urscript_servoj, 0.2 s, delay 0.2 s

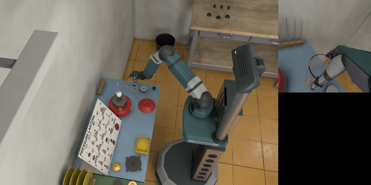R joints 38 58 104 -23 31, 548 -342 105, 31 16 -94, 46 -89 0, 70, tips 15 -11 124, 15 104 124, 6 44 74. Torso joints 785. Base. Camera 280 920 1763, 10 -57 -81, -99 -16 0
servoj([0.6620, 1.0052, 1.8070, -0.3939, 0.5463])
rq_move(70)
set_thumb([0.015, -0.011, 0.124])
set_index([0.015, 0.104, 0.124])
set_middle([0.006, 0.044, 0.074])
set_torso([0.785])
set_base([0.000, 0.000, 0.0000])

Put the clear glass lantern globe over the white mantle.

rq_move(129)
set_thumb([0.015, 0.001, 0.126])
set_index([0.015, 0.092, 0.127])
set_middle([0.006, 0.044, 0.073])
set_base([0.000, 0.000, -0.0001])
